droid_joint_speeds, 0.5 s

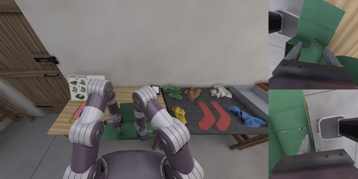R joints -33 40 23 123 -84 10 26, 284 -90 60, 0 -21 -98, -100 -2 0, 24. L joints -11 41 11 122 0 5 -67, 368 128 85, 0 0 -100, 98 20 0, 75. Torso joints 763. Base. Camera 23 -1 843, 73 -1 -69, -1 -100 0

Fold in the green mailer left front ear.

[0.11, 0.38, -1.01, 0.52, 1.33, 0.04, -1.41, 0.74, 0.00, 0.00, 0.00, 0.00, 0.00, 0.00, 0.00, 0.19, 0.000, 0.000, 0.000, 0.000]
